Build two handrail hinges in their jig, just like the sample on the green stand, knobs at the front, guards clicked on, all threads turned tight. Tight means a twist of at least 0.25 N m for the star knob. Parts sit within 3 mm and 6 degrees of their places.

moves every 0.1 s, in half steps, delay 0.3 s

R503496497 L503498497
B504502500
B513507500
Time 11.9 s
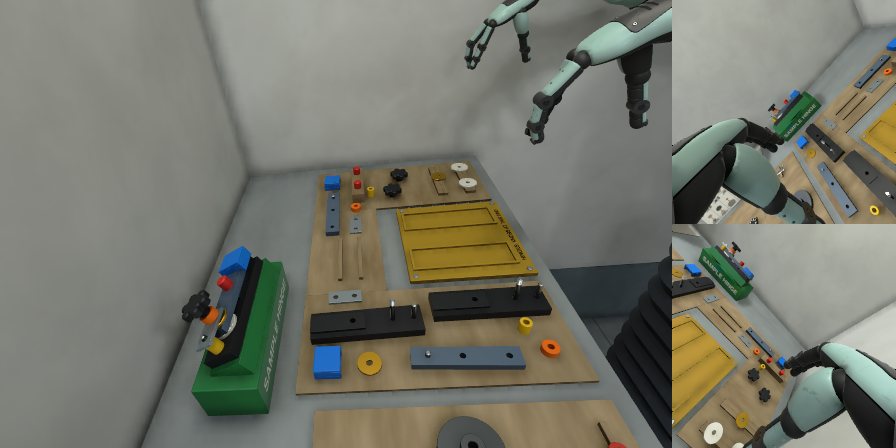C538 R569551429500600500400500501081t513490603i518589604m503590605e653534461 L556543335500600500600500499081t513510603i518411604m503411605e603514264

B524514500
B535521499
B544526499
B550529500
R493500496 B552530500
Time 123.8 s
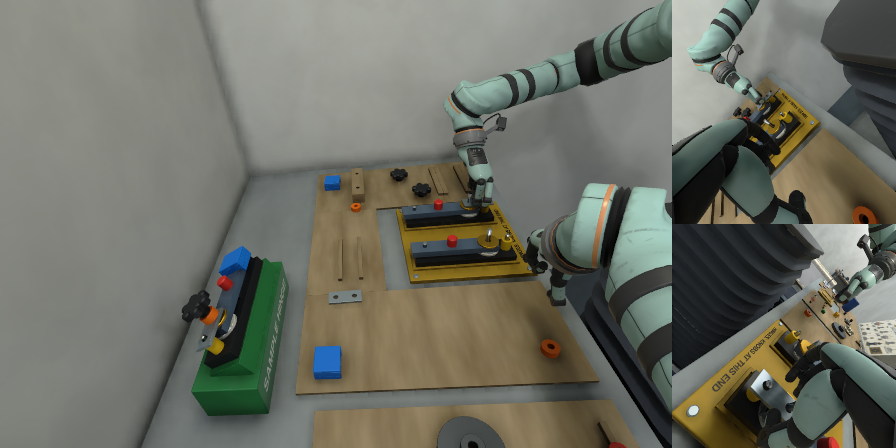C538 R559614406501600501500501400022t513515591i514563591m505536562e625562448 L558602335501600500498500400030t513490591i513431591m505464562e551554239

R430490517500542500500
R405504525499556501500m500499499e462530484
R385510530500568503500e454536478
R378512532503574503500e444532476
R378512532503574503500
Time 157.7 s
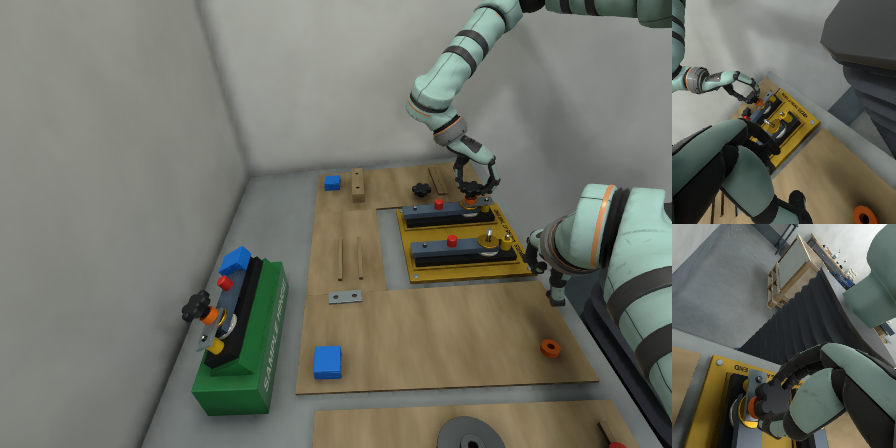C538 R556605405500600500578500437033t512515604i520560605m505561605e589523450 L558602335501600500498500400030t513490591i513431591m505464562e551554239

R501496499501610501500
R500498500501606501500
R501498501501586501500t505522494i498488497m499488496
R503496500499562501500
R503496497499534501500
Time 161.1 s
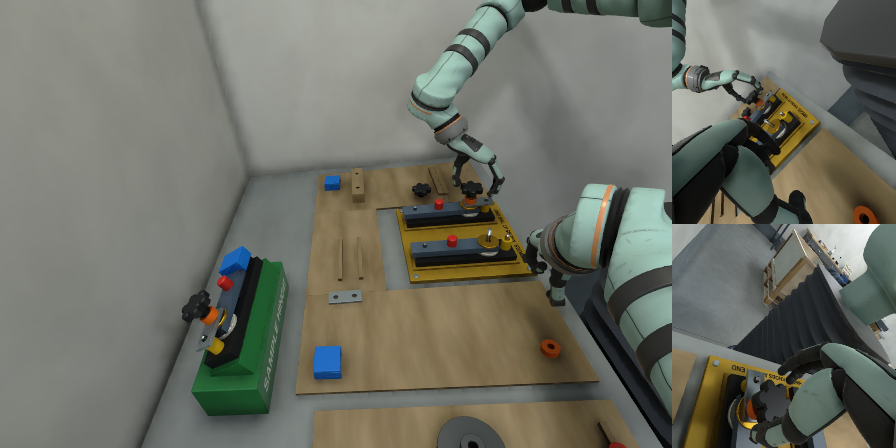C538 R557605406500600499588500452057t513504604i520574605m505574605e588524449 L558602335501600500498500400030t513490591i513431591m505464562e551554239

R500498503501390501500
R499498501501390501500
R499498499501390501500
R499498499501390501500
R499496499501392501500
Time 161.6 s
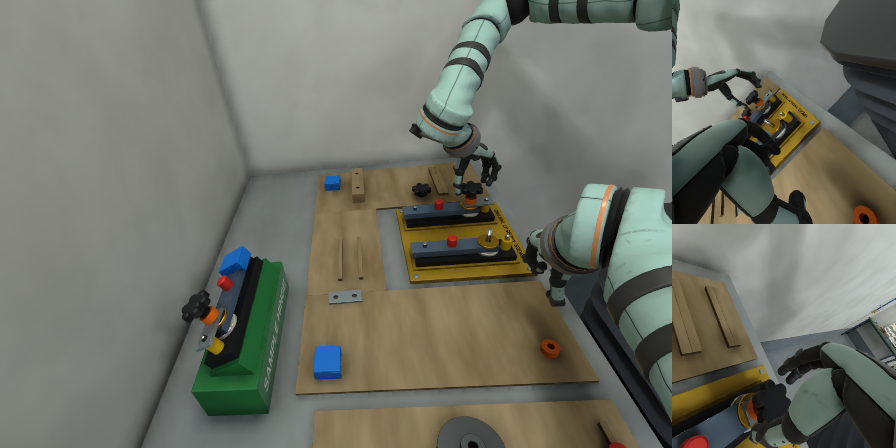C538 R556605407501600499586500552057t513504604i520574605m505574605e577527443 L558602335501600500498500400030t513490591i513431591m505464562e551554239

R499496499501392501500
R500498497501396501500
R501496499499414501500
R501496499499438501500
R501498499501468501500
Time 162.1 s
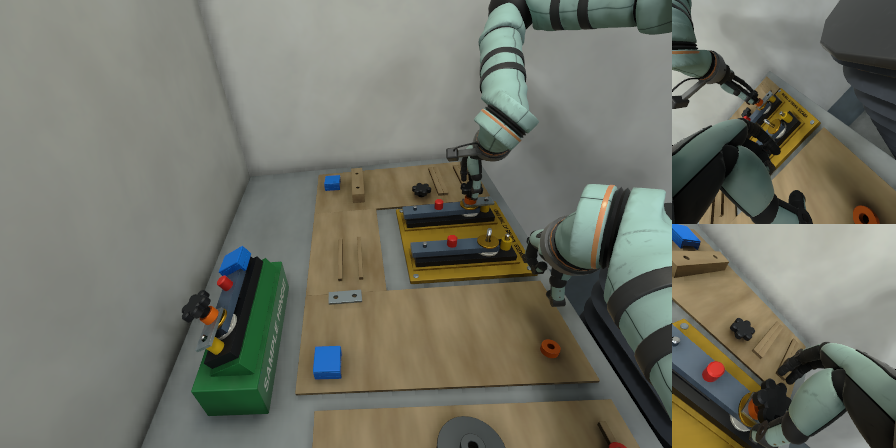C538 R555605407501600500498500600057t513504604i520574605m505574605e579532444 L558602335501600500498500400030t513490591i513431591m505464562e551554239

hold
hold
hold
Rt500504500i500497500m500497500
Rt500506500i500495500m500495500
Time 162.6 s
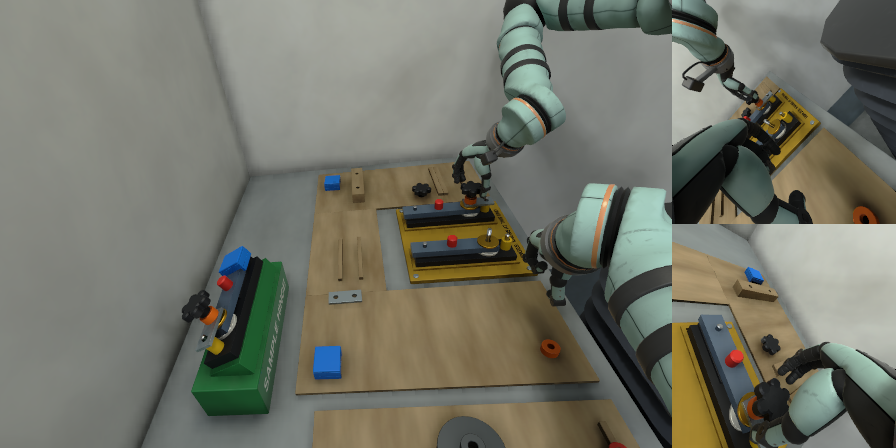C538 R555605407500600501460499592057t513504604i520574605m505574605e588533449 L558602335501600500498500400030t513490591i513431591m505464562e551554239

R501498499i500495500
R501498499500502500500t500505500i500495500m501495500
Rt500505500i500495500m501495500
Ri500495500m500495500
Rt500504500i500495500m500495500
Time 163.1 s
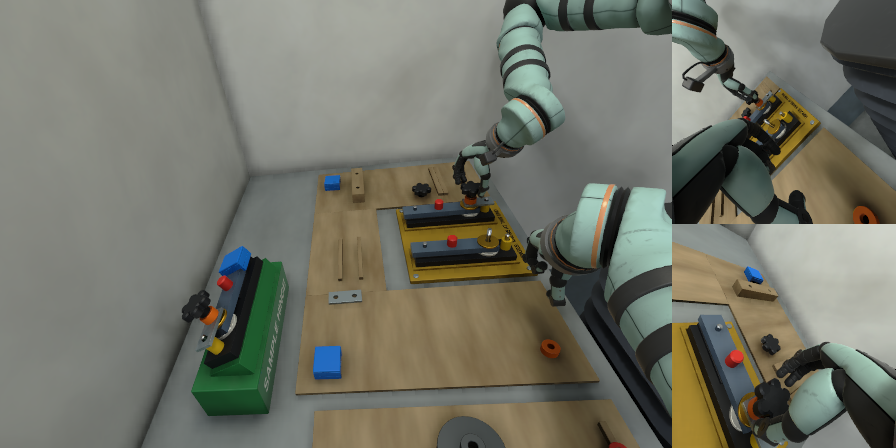C538 R555605407500600501461499592048t513509604i520569605m505569605e588533449 L558602335501600500498500400030t513490591i513431591m505464562e551554239

Rt500499500i500495500m500495500
Ri500495500m500495500
R501498499500504500500i500495500m500499500
R501498499500524500500t500509499i499497499m500497499
R503496497500548500500t501519497i499493498m500493497
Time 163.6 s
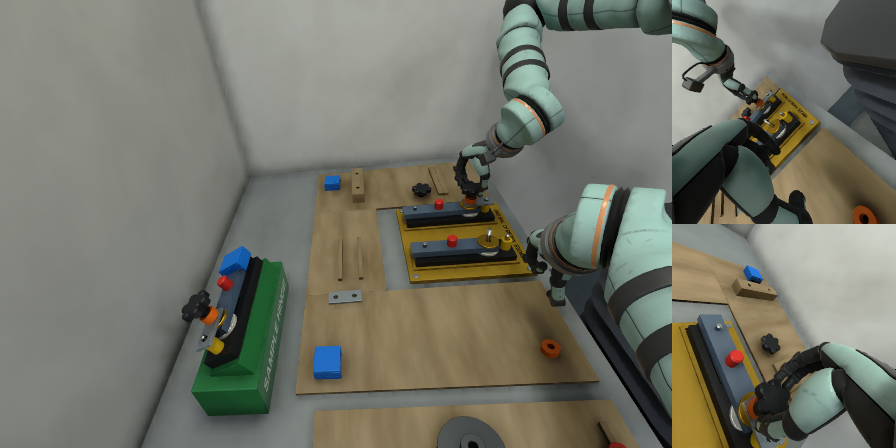C538 R555605407500600501461500592038t513512604i520562605m506562605e587533449 L558602335501600500498500400030t513490591i513431591m505464562e551554239

R503496497500576500500t503527494i498490497m499489496
R504498499500598500500t503524494m499489496
R504496499500608500500t504525494i499488497m499487496
R504496499500612500500t504524494
R504496499500612500500
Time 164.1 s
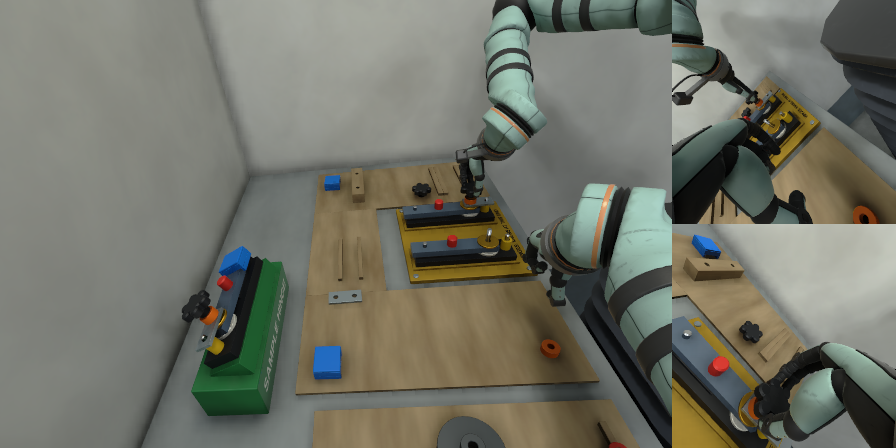C538 R555605407500600500505500600033t511515604i520560605m505561605e581533445 L558602335501600500498500400030t513490591i513431591m505464562e551554239

R504496499500610500500
R504496499500610500500
R503496497500612500500
R503496497500612500500
R503496497500612500500
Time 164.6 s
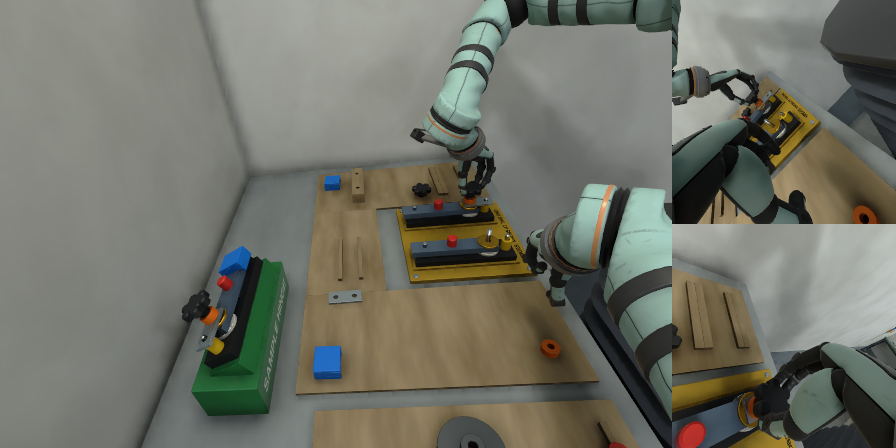C538 R556605406500600500589500547033t512514604i520559605m505560605e576528442 L558602335501600500498500400030t513490591i513431591m505464562e551554239

R503496497500612500500
R503498497500612500500
R501498499500612500500e562470527
R501496499501610501500
R501496499501610501500
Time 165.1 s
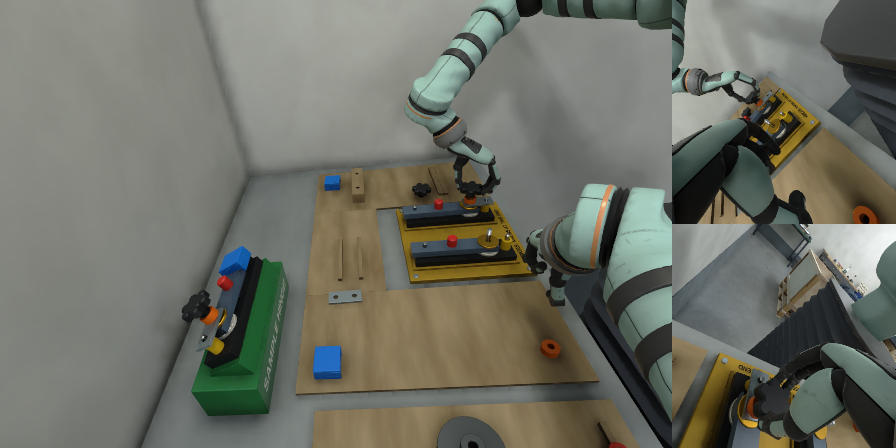C538 R556605405500600500584500446033t511514604i520559605m505560605e586525448 L558602335501600500498500400030t513490591i513431591m505464562e551554239

R500498500499612501500
R501496501499610501500
R501496501501606501500
R501498501501588501500t506525494
R503498500500564503500
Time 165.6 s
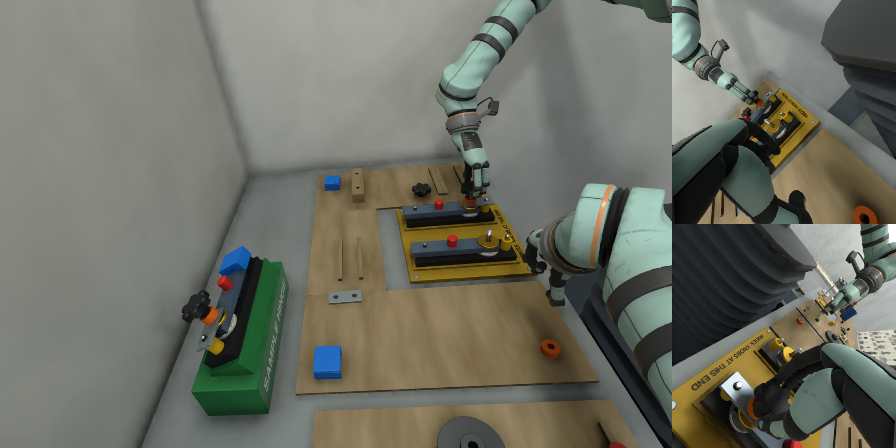C538 R555605405501600500495500400033t511515604i520559605m505560605e603517454 L558602335501600500498500400030t513490591i513431591m505464562e551555239

R504496499499534501500
hold
hold
R506496497501500501500
hold
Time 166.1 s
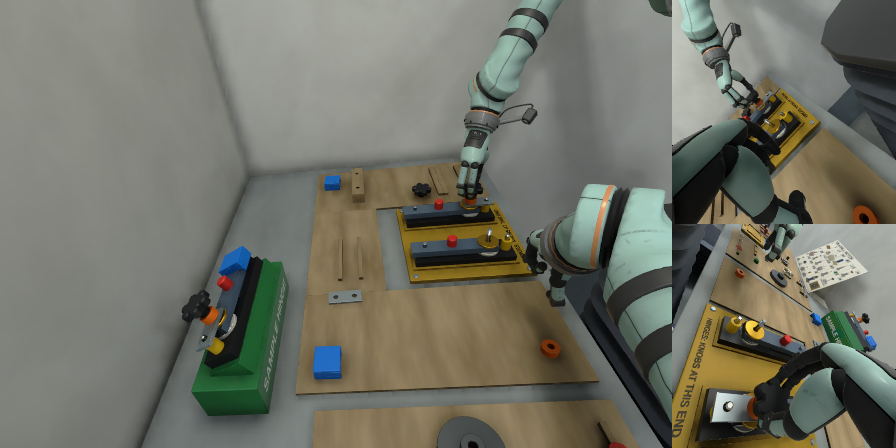C538 R555605405500600499440500420033t512515604i520559605m505561605e611511454 L558602335501600500498500400030t513490591i513431591m505464562e551555239

hold
Rt504518496i499491498m500490497
Rt501506499i500497499m500497499
Rt500499500i500501500m500501500
Rt500499500i500501500m500501500
Rt500499500i500501500m500501500
Rt501498500i500502500m500502500
Rt501495500i500505500m500505500
